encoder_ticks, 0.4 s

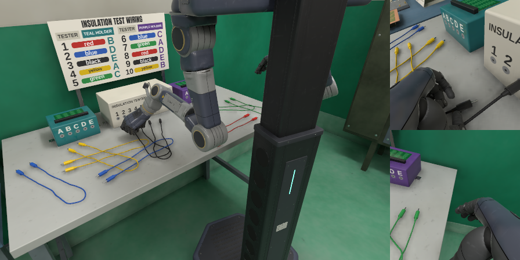R joints 80 35 -51 99 63 -89 -8, 444 -337 154, -4 40 -91, 100 9 0, 96, tips 15 -12 123, 21 106 124, 4 106 125, -13 107 122, -28 104 102. L joints 13 -10 3 107 -34 -71 92, 381 394 15, 40 4 -91, 11 -99 1, 12, tips 17 -28 106, 17 -66 108, 6 -44 74, -10 -40 66, -22 -39 59. Torso joints 663. Base. Camera -575 468 532, 81 -31 -50, -38 -93 -3
2957,2444,1466,3170,2764,1039,1962,96,15,-12,123,21,106,124,4,106,125,-13,107,122,-28,104,102,2199,1936,2077,3268,1661,1236,3100,12,17,-28,106,17,-66,108,6,-44,74,-10,-40,66,-22,-39,59,663,0,0,2048

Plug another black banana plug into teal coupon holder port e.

2957,2444,1466,3171,2764,1038,1962,96,15,-12,123,21,106,124,4,106,125,-13,107,122,-28,104,102,2198,1951,2076,3213,1652,1268,3123,13,16,-27,106,17,-67,108,6,-44,73,-10,-40,66,-21,-39,59,663,0,0,2048
